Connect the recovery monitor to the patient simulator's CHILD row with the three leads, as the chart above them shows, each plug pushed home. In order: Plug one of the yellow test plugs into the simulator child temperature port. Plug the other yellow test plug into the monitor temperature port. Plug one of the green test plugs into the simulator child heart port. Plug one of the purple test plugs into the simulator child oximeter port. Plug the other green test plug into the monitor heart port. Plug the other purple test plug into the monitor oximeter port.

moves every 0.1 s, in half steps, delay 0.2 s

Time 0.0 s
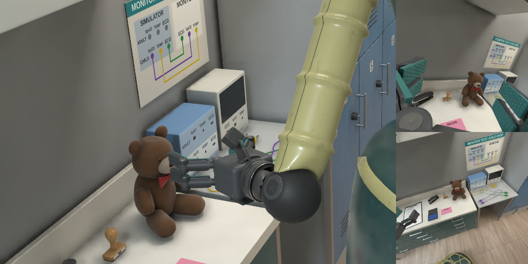C524 R486628505443507582582505557112e573534516

hold
Re495508517
Re486522544
Re481532559
Re479536560
Re478538558
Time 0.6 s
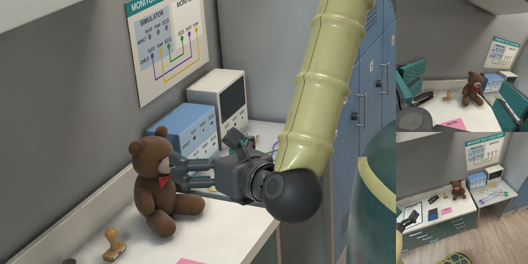C524 R486628505443507582582505557112e570538524

Re478540556
Re479542554
Re477544552
Re478544550
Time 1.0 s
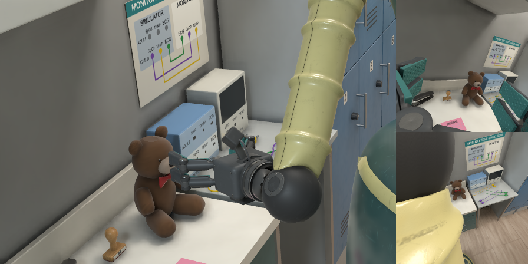C524 R486628505443507582582505557112e566547537

R499500497e479546548
Re480544542
R500500500
hold
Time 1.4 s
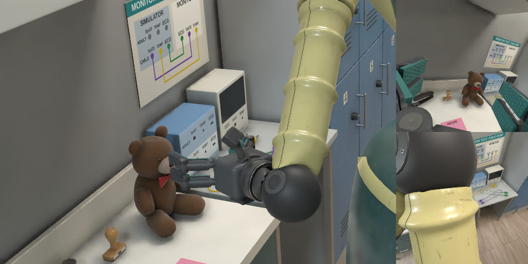C524 R486628505443507582582505557112e562557547

hold
hold
hold
hold
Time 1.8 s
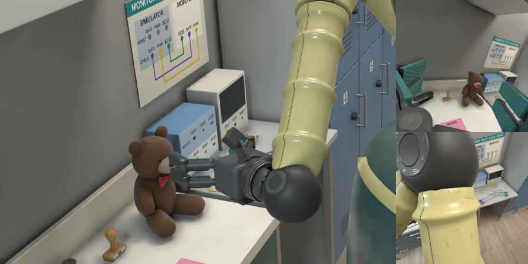C524 R486628505443507582582505557112e562557548

B502500501
B512500508
B527500519
B540501528
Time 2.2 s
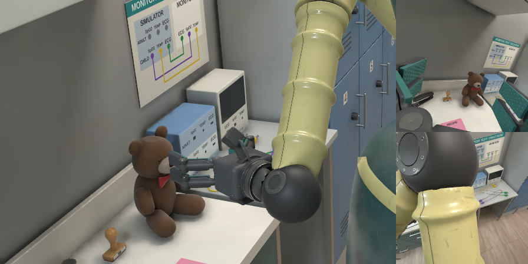C524 R486628505442506581582505557112e560557550

R493504508 B548502534
B550502534
B544501528
B532501521
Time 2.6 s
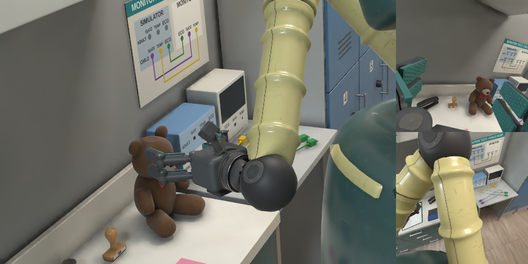C524 R471629514435507576576505565112e542557564

B516500511
hold
R506496494
hold
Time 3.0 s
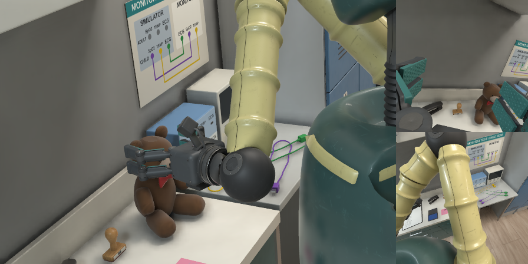C524 R465628517432507573573505568112e534557570

hold
hold
hold
hold
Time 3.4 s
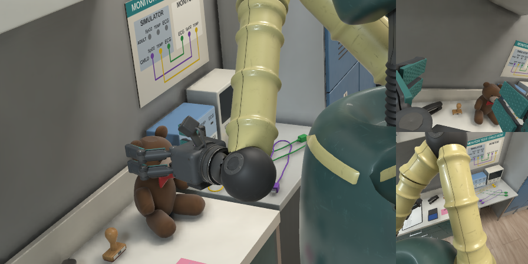C524 R465628518432507573573505568112e534557571

hold
hold
R508502502495502496460e510494503
R517506507490504491460e523486507
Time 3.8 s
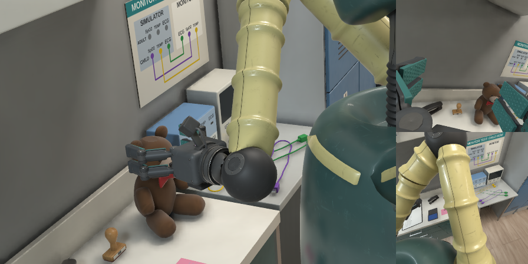C524 R466628517432507573573505568112e534557571

R529514522482506484460e544474514
R542520539476510478460e569460522
R555528557470512474460e594450528
R563536572467514473475e610454537
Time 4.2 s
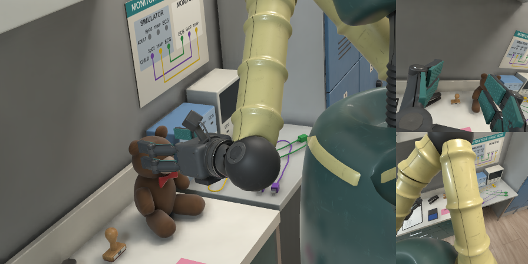C524 R471631522437523574577505564058e543552573

R563540587468516475500e600486567
R560544596473516479500e583524595
R551546604480514483500e575542601
R546544607487514489500e572544592
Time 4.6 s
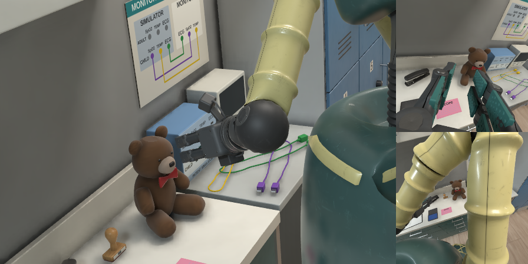C524 R485640540451549572584504554033e564548587

R545542604494514494500e570542579
R542544606497514497500e568540570
R537544608499514497500e568540563
R535542608499512497500
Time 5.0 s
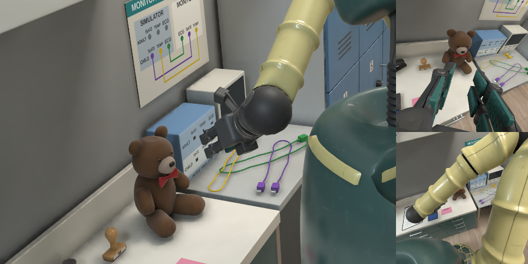C524 R495650563461557573589503545033e580558605

R531536596501510498500
R525528579502508501500
R516520555502506501500
R508514536502504501500
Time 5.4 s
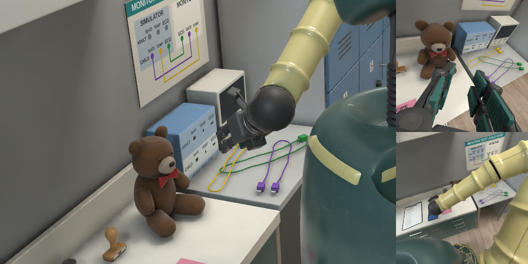C524 R502658585468558575593503538033e595566616

R501506517
R499500504500502500500
hold
hold
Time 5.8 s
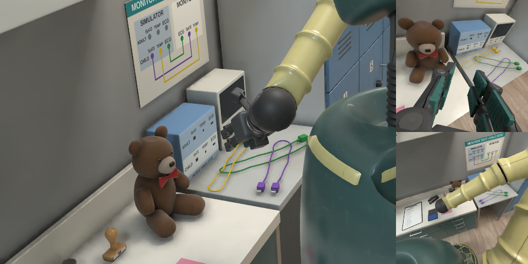C524 R503661590469557576593503536033e598569618

hold
hold
R503504511501502498497
R508512528503506499500
R513522552502510501500
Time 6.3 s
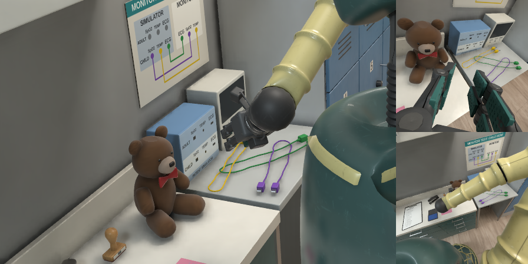C524 R504661591471557577594502535030e598569618

R515532572500512500500
R517540593500514500500
R516544608500514500500
R516546614500514500500
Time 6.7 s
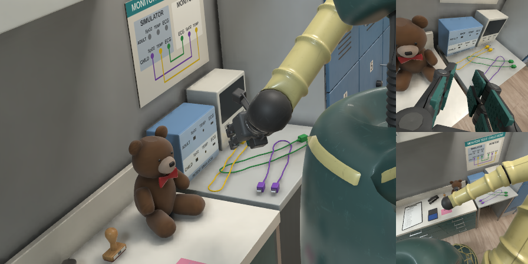C524 R507667606477557579596502527030e604575623

R516548614500514500500
R512548615500514500500
R510548614501512498500
R510548614501512498500
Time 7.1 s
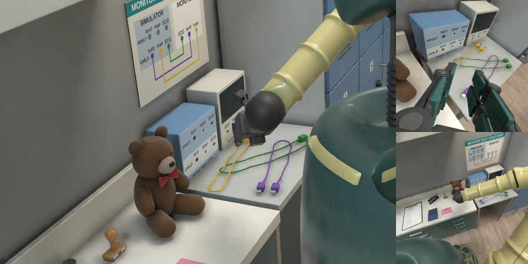C524 R510678631486557581599502516030e613585629

R510548614500512500500
R510548616500512500500
R508548616502510501500
R508548614502510501500
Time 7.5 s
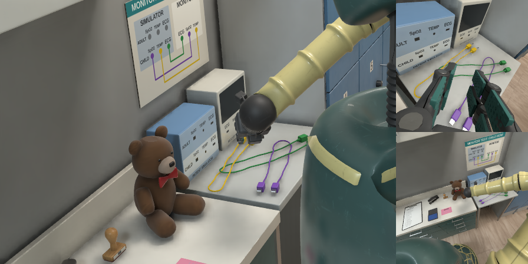C524 R513689657494558581600501507030e617594633

R506546615502512501500
R506548615503512499500
R504550614506512500500
R502550614510512501500
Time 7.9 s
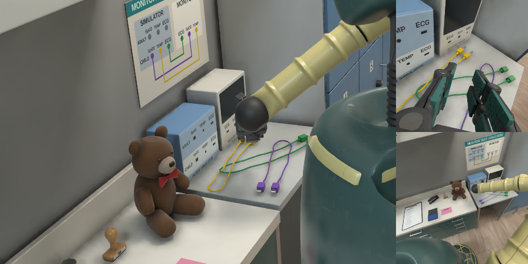C524 R515699682502557582600500498030e616603637

R501550609515512500500
R499546596518510497500
R498540579520510498500
R497528556517508499500
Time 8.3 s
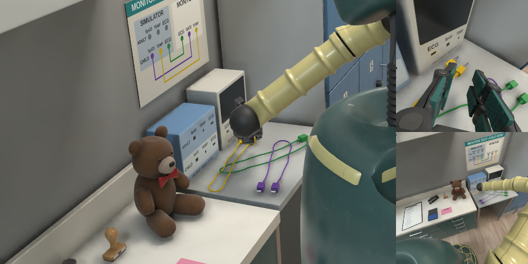C524 R516710706510549586599500488030e607614640

R498516533513504500500
R498506514
hold
hold
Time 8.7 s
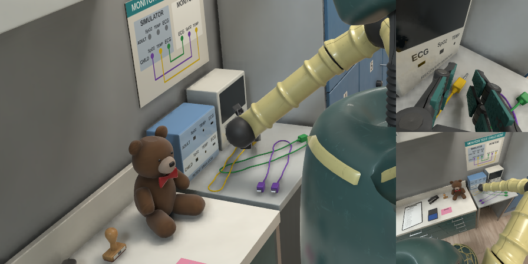C524 R516715715514541590599500484030e602619641

hold
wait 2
R500500500
R501504504
R502508507
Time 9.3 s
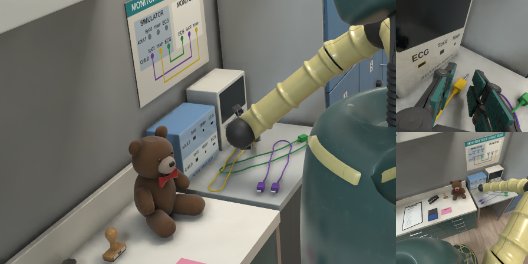C524 R516715715514541590599500485030e602619641

R502508507503500499500
R502508507
R503508505
R502506507
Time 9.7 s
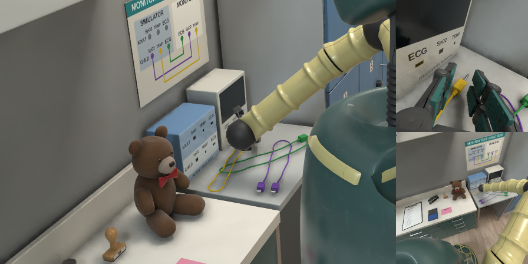C524 R516717716514540591599500485030e601621642

R502506507
R502506507
R500508506
R500508506
